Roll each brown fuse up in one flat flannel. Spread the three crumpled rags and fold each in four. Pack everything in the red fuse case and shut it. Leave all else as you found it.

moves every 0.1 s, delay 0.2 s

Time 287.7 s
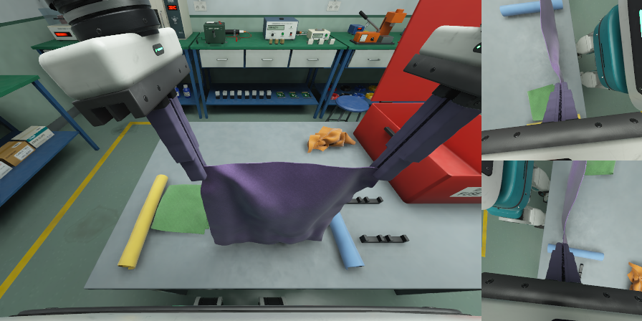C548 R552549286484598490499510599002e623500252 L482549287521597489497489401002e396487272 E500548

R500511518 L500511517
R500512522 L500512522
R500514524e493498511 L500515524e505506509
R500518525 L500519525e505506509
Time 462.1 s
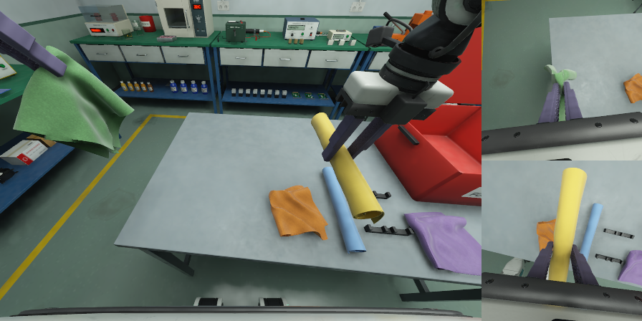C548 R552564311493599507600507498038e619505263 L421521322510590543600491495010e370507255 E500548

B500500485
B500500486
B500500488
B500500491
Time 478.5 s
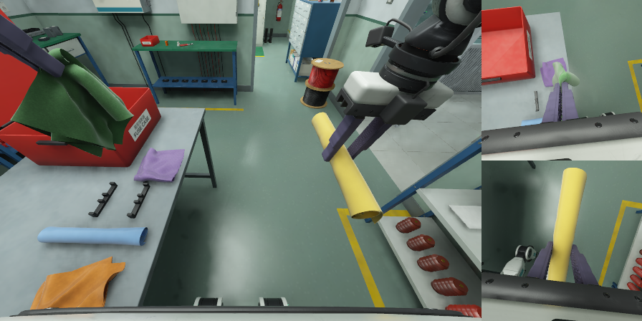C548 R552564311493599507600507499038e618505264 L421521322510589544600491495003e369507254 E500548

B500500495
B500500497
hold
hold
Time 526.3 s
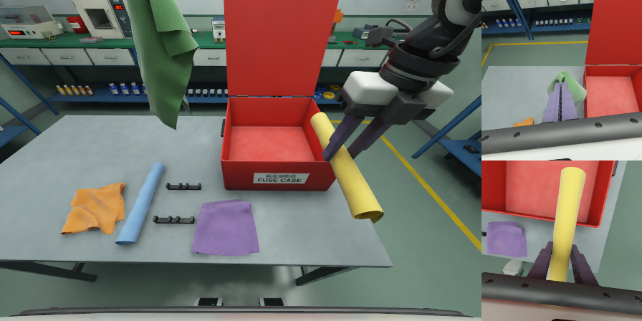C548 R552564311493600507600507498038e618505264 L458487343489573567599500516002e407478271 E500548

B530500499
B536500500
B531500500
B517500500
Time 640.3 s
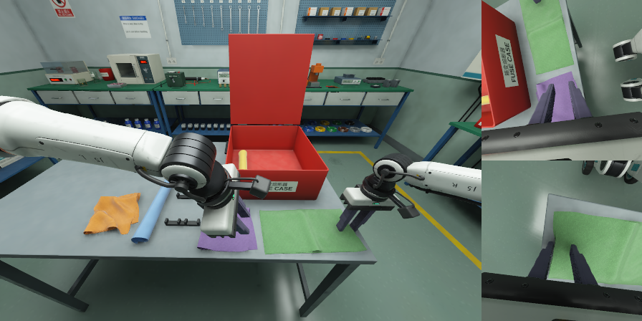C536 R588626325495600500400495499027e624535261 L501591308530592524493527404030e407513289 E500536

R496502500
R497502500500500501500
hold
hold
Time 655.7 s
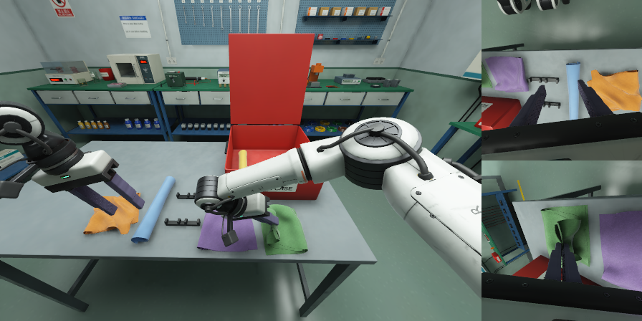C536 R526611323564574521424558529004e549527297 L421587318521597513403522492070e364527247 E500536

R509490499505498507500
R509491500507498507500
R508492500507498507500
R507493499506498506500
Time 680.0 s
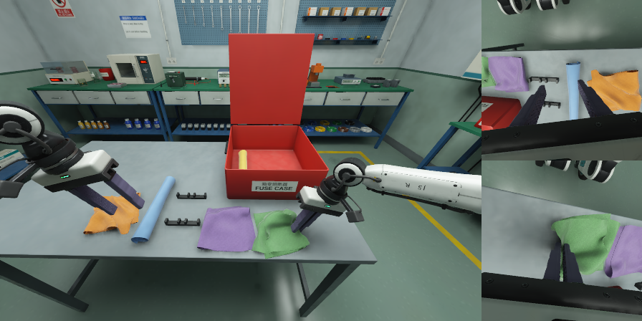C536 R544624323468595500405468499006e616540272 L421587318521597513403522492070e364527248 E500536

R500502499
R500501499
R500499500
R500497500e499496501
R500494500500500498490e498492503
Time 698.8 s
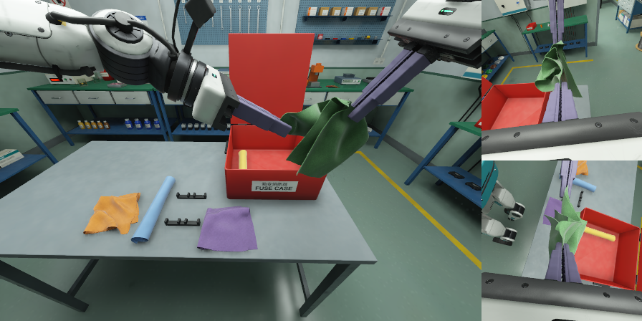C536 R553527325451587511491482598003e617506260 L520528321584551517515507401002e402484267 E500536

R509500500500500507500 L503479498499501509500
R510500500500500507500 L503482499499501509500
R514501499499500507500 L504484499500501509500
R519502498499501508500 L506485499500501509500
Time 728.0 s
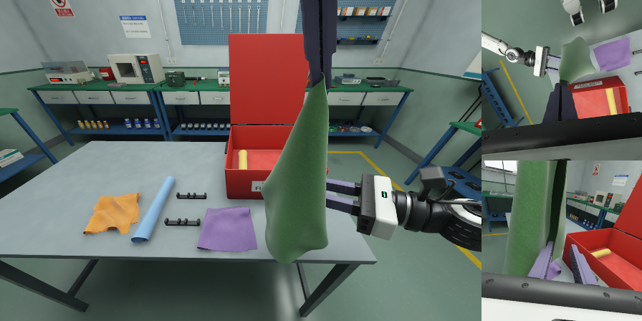C536 R532568319418521553554500584027e635538227 L528510314531595499406530518002e457481272 E500536

R503502497
R502501498
hold
hold
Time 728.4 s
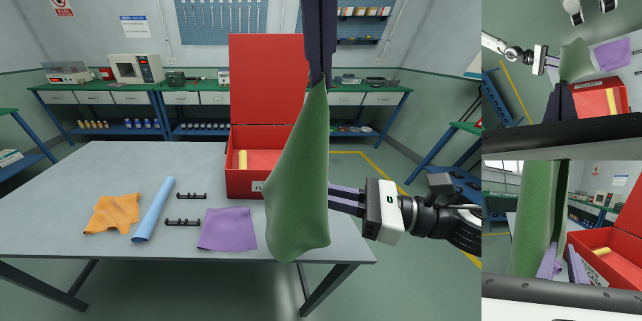C536 R534569317418521553554500584022e635538225 L528510314531595499406530518002e457481272 E500536

R500500501500500500488
hold
R500500500
hold
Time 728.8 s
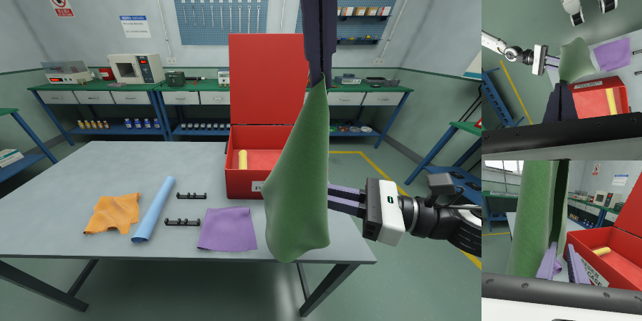C536 R534569318418521553554500584022e635538225 L528510314531595499406530518002e457481272 E500536

hold
hold
R500500500500500500495
R500500500500500500490
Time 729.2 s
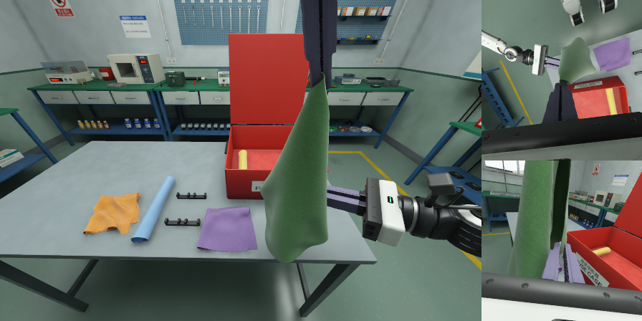C536 R534569317418521553554500584010e635538225 L528510314531595499406530518002e457481272 E500536

hold
hold
hold
hold
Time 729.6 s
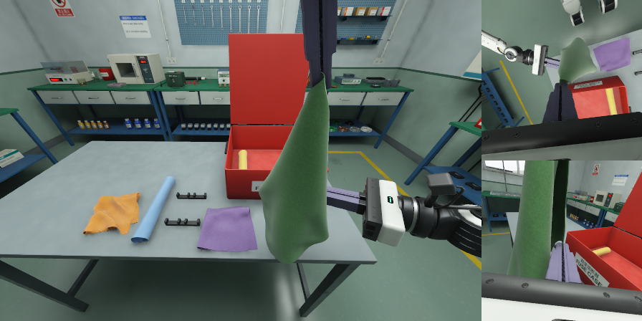C536 R534569317418521553554500584002e635538225 L528510314531595499406530518002e457481272 E500536

hold
hold
hold
hold
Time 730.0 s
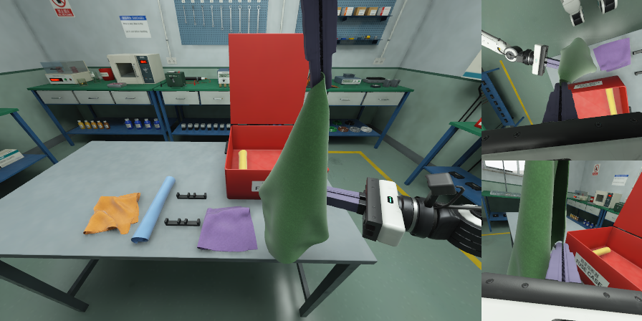C536 R534569317418521553554500584002e635538225 L528510314531595499406530518002e457481272 E500536

hold
hold
hold
hold
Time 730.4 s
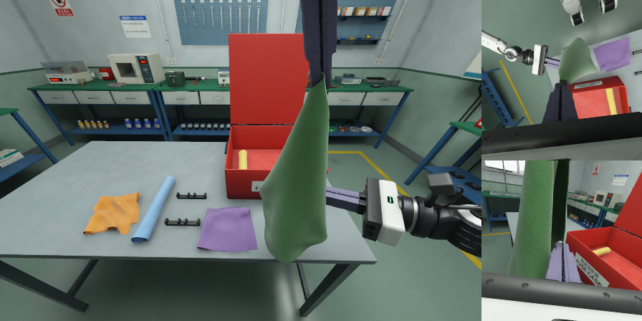C536 R534569317418521553554500584002e635538225 L528510314531595499406530518002e457481272 E500536

R500500500500500500510
R500500500500500500509
hold
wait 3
R500500500500500500511
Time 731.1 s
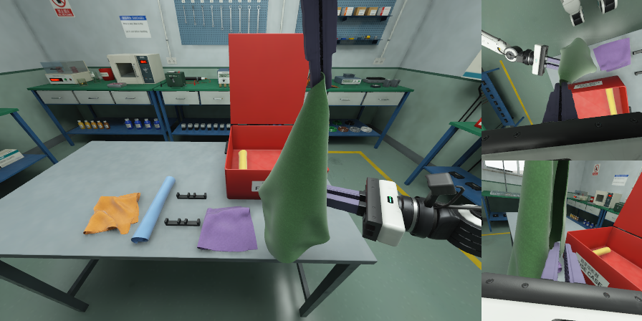C536 R534569317418521553554500584011e635538225 L528510314531595499406530518002e457481272 E500536

hold
hold
hold
hold
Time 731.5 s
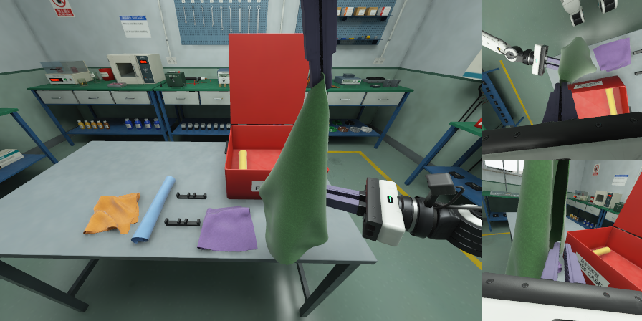C536 R534569317418521553554500584011e635538225 L528510314531595499406530518002e457481272 E500536

hold
R500500500500500500508
hold
R501500499
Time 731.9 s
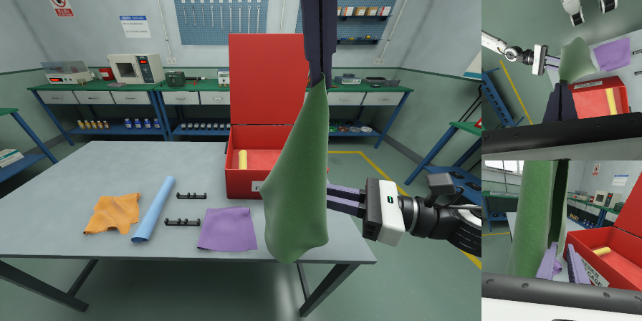C536 R534569317418521553554500584030e635538225 L528510314531595499406530518002e457481272 E500536

R505499496
R509498492
R513497489
R515496488
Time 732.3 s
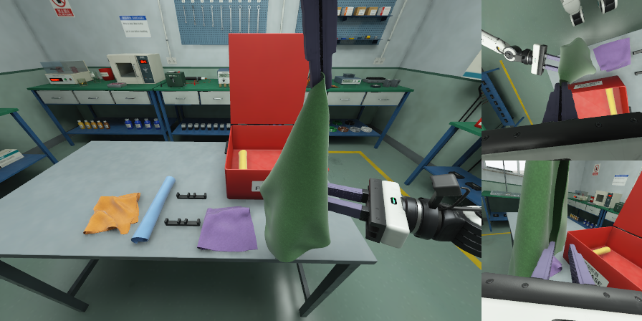C536 R536568316418521553554500584030e635538221 L528510314531595499406530518002e457481272 E500536

R516495489e497502476
R517496490e497504477 L500500500500499500500
R517496492 L500500500500498500500
R516496496500499500500 L500500500499496500500
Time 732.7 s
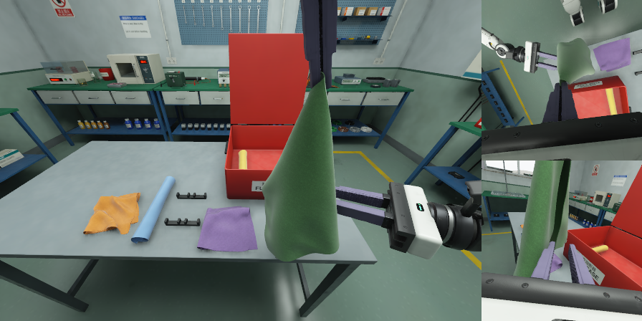C536 R543566311418521553554500584030e634539210 L529510314531595499406530517002e457481272 E500536

R515497499500498500500 L500500500498495499500
R515497500500498500500 L500500501498494499500
R515496500500497499500 L500500501498493499500
R515496500500495499500 L500500500498491500500
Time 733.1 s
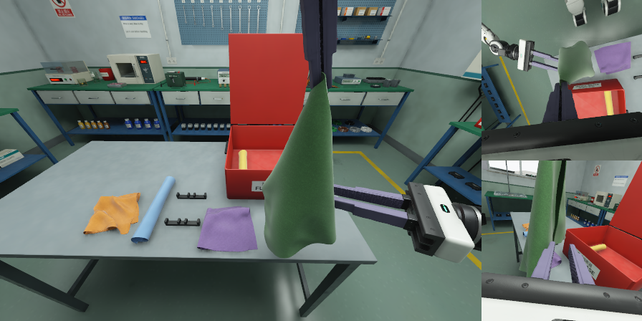C536 R550565309417521551553500585030e634539206 L528510314532595499406531510002e456481272 E500536

R516498501499494499500 L500500500497490500500
R516497501499493499503 L501500500496490499500
R516497501500493499500 L500500500496488499500
R516497501500493499500 L500500500496487499500
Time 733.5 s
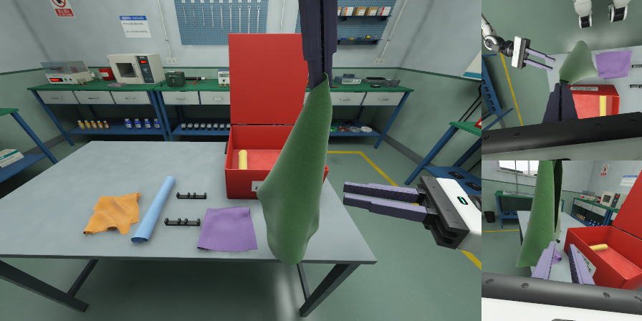C536 R557564310413523544545500589030e634539208 L529510314532595500406532494002e455480272 E500536

R515497501499493499500 L500499501496487499500
R515497501499492499500 L500500501495486499500
R514497501500492499500 L500500500495485499500
R513498501500493499500 L501500500495485499500e497496496
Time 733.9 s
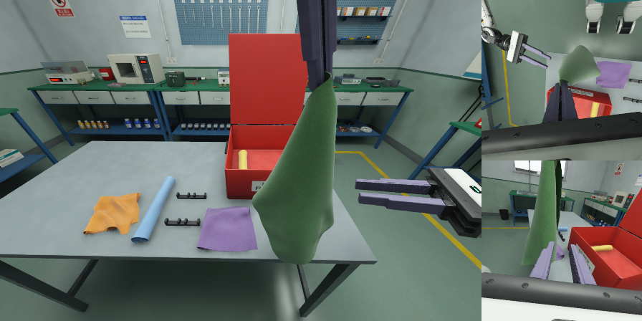C536 R564562310409524533534500594033e635538213 L529510315534594500409532473002e454480272 E500536

R511498500500494499500 L501499500494485498500
R510498500500495499500 L500500500494484498500
R509498501500495499500 L500500501494483499500
R507499500500496500500 L500499501494483499500
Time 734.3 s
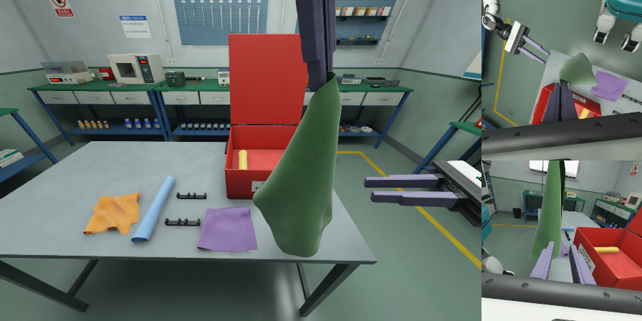C536 R569561310406526524525500597033e635538219 L529511315536593501419531450002e452479271 E500536

L501500500494483499500
L500500500494483498500
L500500500494483498500
L500500500493483498500
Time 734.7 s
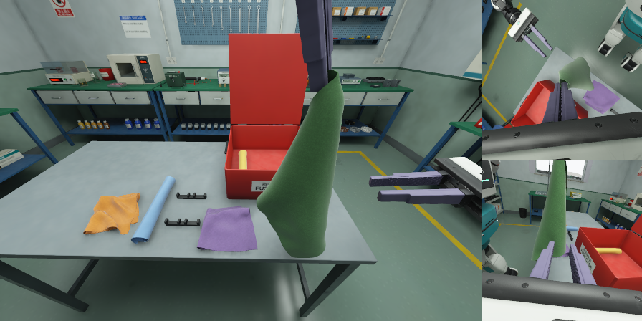C536 R571561310406525521522500598033e635538221 L529511315537593501436527428002e451478270 E500536

L501500501493483499500e500497495
L501499501493483499500
L501499500494484498500
L500500500494484498500
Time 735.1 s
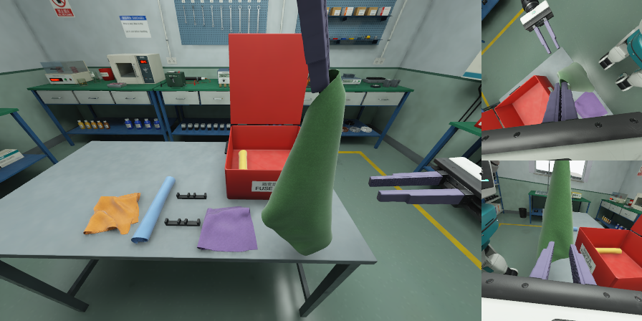C536 R571561310406525521522500598033e635538221 L529511315539592501458519411002e451476269 E500536

L499500501493484498500
L500500501493484499500
L501500500494485499500
L501500500494486499500
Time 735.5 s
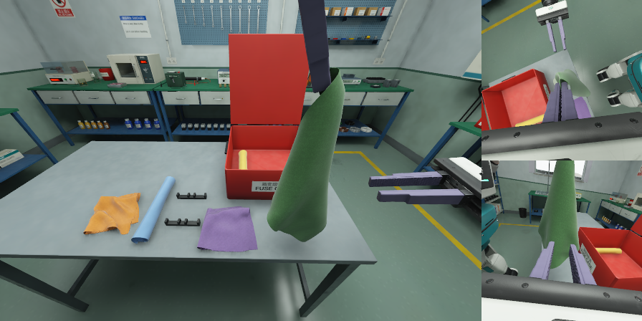C536 R571561310406526521522500598033e635538221 L529511315541591502482510402002e449476268 E500536

L500500500494486498500
L500500500494486498500
L500500500495487499500e501497495
L500500501495488499500
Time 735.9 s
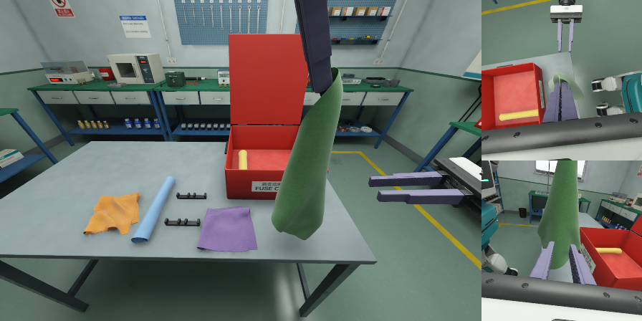C536 R571561310406526521522500598033e635538221 L529511315542591502503501400002e448475267 E500536

L501500500495489499500
L500500500495490499500
L500500500496491499500
L500500500497492499500
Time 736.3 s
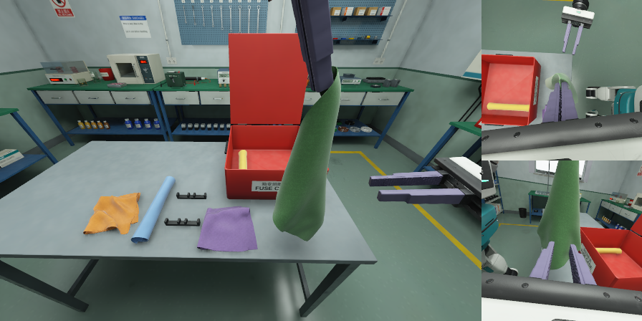C536 R571561310406526521522500598033e635538221 L530510315543590503520493402002e448474265 E500536

L500499500497493499500
L500499501497495499500
L500500501498497500500
hold
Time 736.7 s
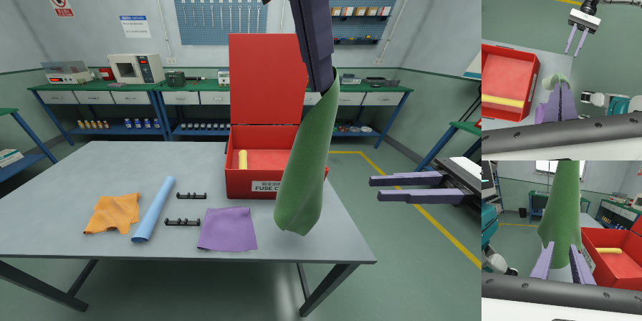C536 R571561310406526521522500598033e635538221 L530510316544590503530488405002e448473265 E500536

hold
hold
hold
hold
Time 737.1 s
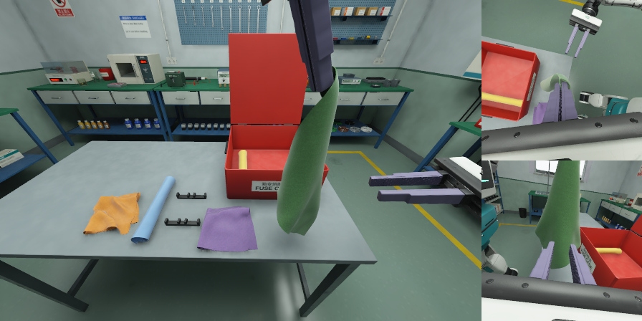C536 R571561310406526521522500598033e635538221 L530510316544590503531488406002e448473265 E500536

hold
hold
hold
hold
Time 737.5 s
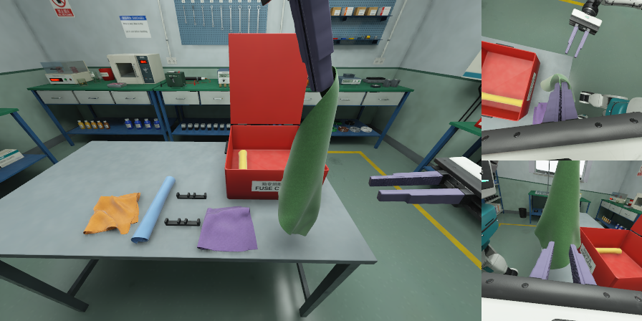C536 R571561310406526521522500598033e635538221 L530510316544590503531488406002e448473265 E500536

hold
hold
hold
L500500500498496499500
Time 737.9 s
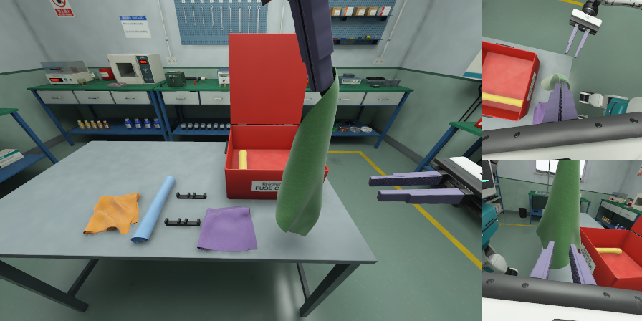C536 R571561310406526521522500598033e635538221 L530510316544590503531488406002e448473265 E500536

L500500500497492498500
L500500500496490498500
L500500500495490499500
L501500500494489499500
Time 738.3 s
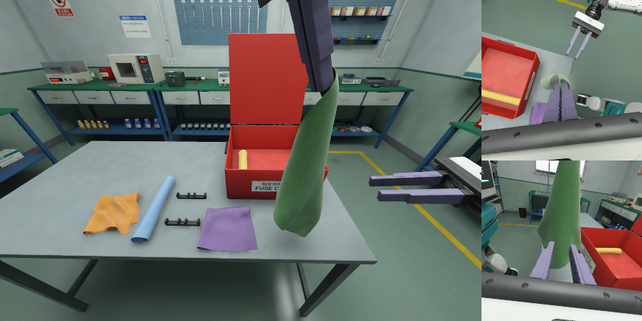C536 R571561310406526521522500598033e635538221 L530511316545589503540483410002e447473264 E500536

L501500500494489498500e497500501
L500499500494488498500
L500499501494487498500
L501500500494487498500
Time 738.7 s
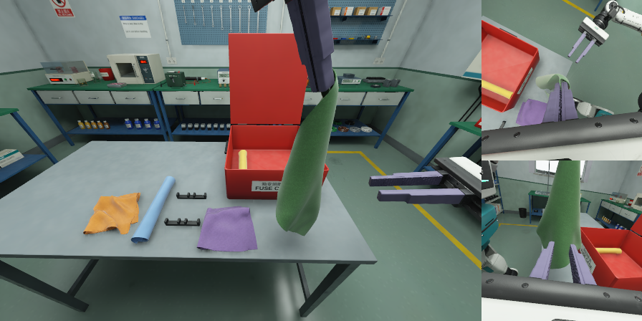C536 R571561310406526521522500598033e635538221 L530510316547588503554474420002e446473264 E500536

L501501500493487498500e495500501
L500500500492486498500
L500500501492486498500
L501499500492485498500
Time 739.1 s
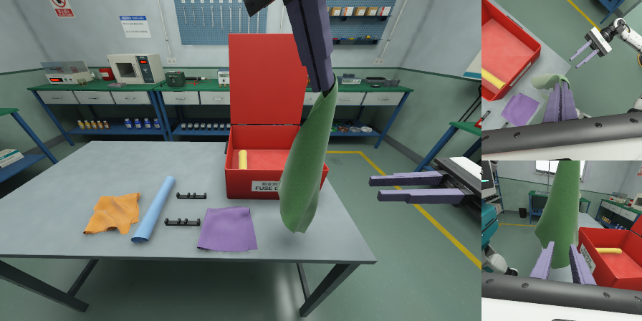C536 R571561310406526521522500598033e635538221 L530511316549587503568464436002e445472264 E500536

L500500500492485498500
L500500500492485497500e493500502
L500500501491485497500
L501500501491484497500e495501502
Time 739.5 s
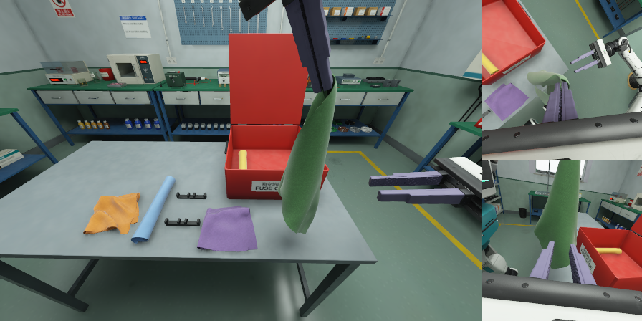C536 R571561310406525521522500598033e635538221 L530510316551586504579455458002e443472264 E500536

L501499500491484498500
L500500500491484498500
L501500500490484497500e494500501
L501500500490484497500
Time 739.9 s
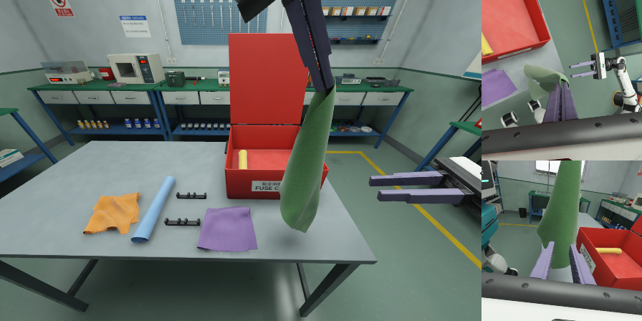C536 R571561310406526521522500598033e635538221 L531510316553585505584448485002e442471263 E500536

L500500500490485497500
R500500500 L501500500490485497500
L501499501490484497500e495501502
L500500501490484498500
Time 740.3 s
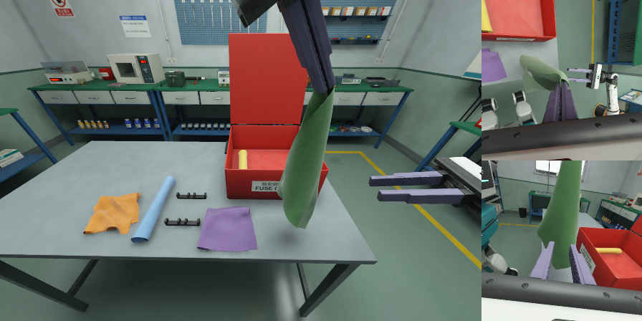C536 R571561310406525521522500598033e635538221 L531510316556583504582444514002e440471263 E500536

L500501500489484498500
L501500499489485497500
L501500500490485497500e495500501
L500500501490485497500
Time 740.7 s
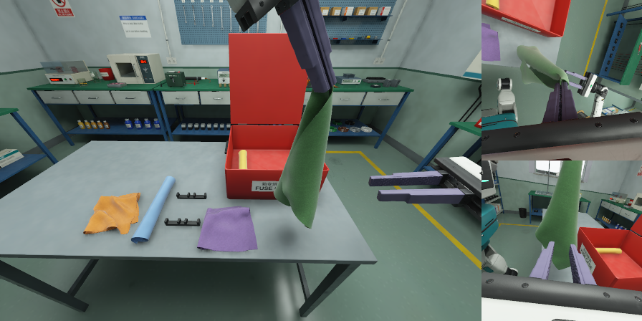C536 R571561310406525521522500598033e635538221 L531510316558581505573446542002e438471263 E500536

L500500501489485497500
L500499500489486497500e497500500
L501500500490486498500e496502502
L501500501490486498500
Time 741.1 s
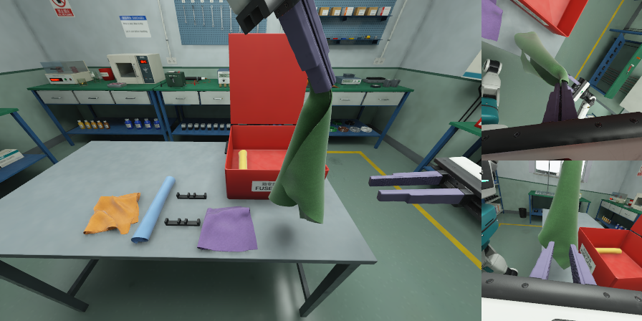C536 R571561310406525521522500598033e635538221 L531510316560579505558452565002e436471263 E500536

L501500500490487497500
L500500500490488497500
L500500500490488498500e497500500
L501500500491488498500
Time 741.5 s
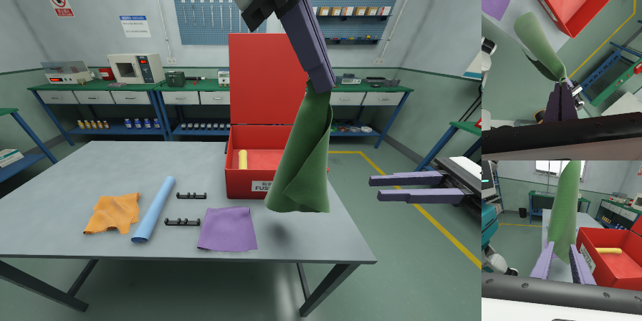C536 R571561310406525521522500598033e635538221 L532510317562578505542461582002e435471263 E500536

L501500500491488498500e494502502
L500499500491489497500
L500500501492490498500
L500500500492490498500
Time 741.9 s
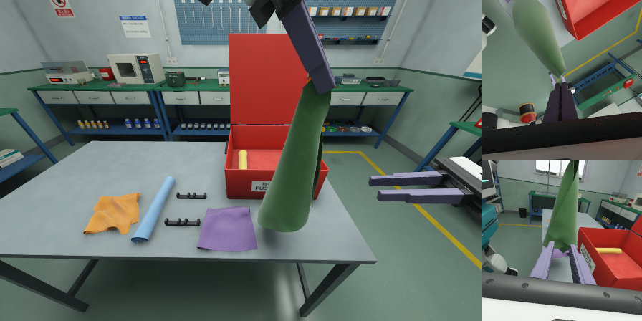C536 R571561310406526521522500598033e635538221 L532510317564577506525473593002e433472264 E500536

L501500500492490498500
L500500500493491498500e497501501
L500500500493492499500
L500500501493493498500
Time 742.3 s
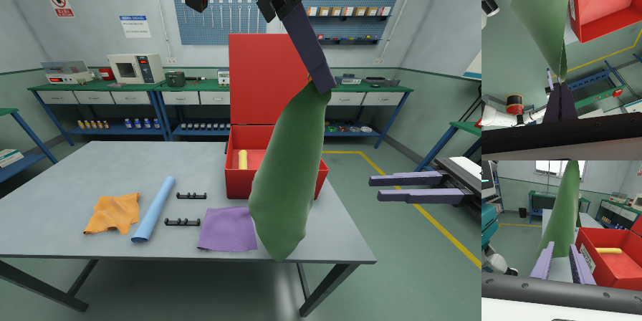C536 R571561310406525521522500598033e635538221 L532510317565575506510483598002e433471263 E500536

L500500501494493498500
L500500500495494499500
L500499500496495499500
hold
